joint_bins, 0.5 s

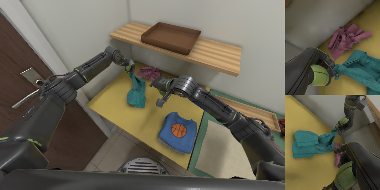R joints 44 33 -52 120 32 -76 19, 475 -67 144, 24 -6 -97, 73 67 14, 71, tips 15 -12 123, 16 105 123, 6 43 75, -10 39 68, -21 38 62. L joints 70 21 -68 57 64 -55 4, 670 109 105, -1 0 -100, -87 49 1, 0, tips 17 -46 123, 21 -61 125, 3 -51 127, -13 -50 122, -28 -51 110. Torso joints 384. Base. Head 2 52. Camera 98 3 605, 61 2 -79, 4 -100 0

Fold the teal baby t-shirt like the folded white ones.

135 116 115 106 123 147 102 90 128 146 129 127 108 129 128 128 128 128 128 128 128 129 126 127 126 129 122 129 130 124 0 128 128 128 128 128 128 128 128 128 128 128 128 128 128 128 128 128 128 128 128 128
